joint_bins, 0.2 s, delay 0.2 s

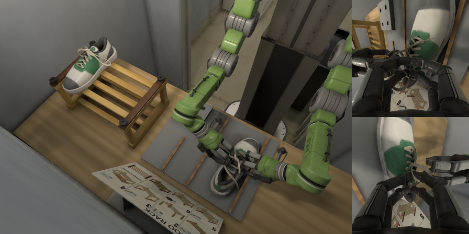R joints -2 -1 43 64 89 -123 -33, 526 -2 123, 2 72 -69, 1 69 72, 0, tips 18 -2 144, 18 9 144, -18 6 143, -18 -6 142. L joints 6 -6 53 57 96 -132 -36, 511 60 121, -1 -72 -70, 1 69 -72, 0, tips 17 5 131, 18 -5 130, -18 -7 144, -18 4 142. Torso joints 748. Base. Camera 880 50 1024, -39 -30 -87, -55 84 -4

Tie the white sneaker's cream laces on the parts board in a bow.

128 128 129 128 126 125 130 0 128 128 128 128 128 128 128 128 128 128 128 128 128 128 130 128 126 125 130 0 128 128 128 128 128 128 128 128 128 128 128 128 128 128 128 128
